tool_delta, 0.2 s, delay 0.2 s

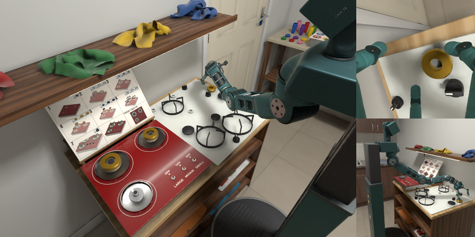R 175 753 1201, 5 87 48, -9 49 -87, 95, tips 0 -56 153, 49 28 153, -48 28 153. Base. Camera 834, -4 67 74, 100 6 0

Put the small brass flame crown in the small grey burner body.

R500515514499501501489t500507500i495497500m505497500 B500500500
